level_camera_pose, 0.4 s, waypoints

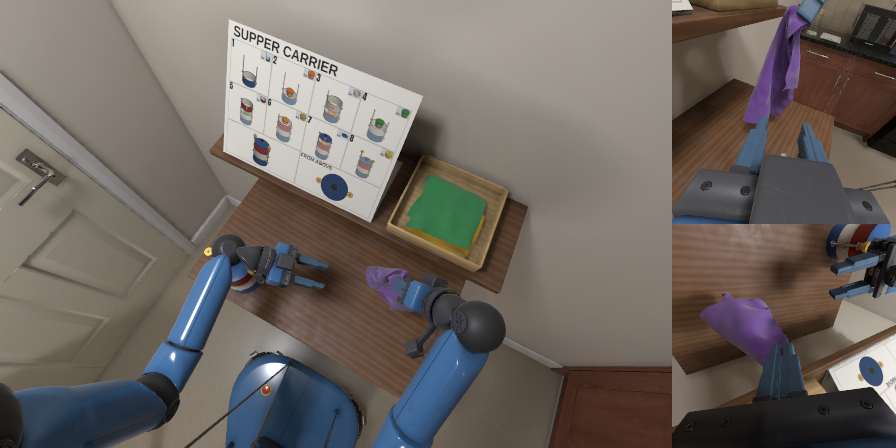R 150 690 157, -31 83 46, -88 -44 20, 2. L -25 784 201, 93 33 -18, -19 0 -98, 39. Base. Camera 1037, 2 92 40, 100 -2 0
R537672289469583546412456520002 L494696300593533482481500402039 B500500500

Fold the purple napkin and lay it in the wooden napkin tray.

R538672289469583546412456520003 L500697301592529472471499404036
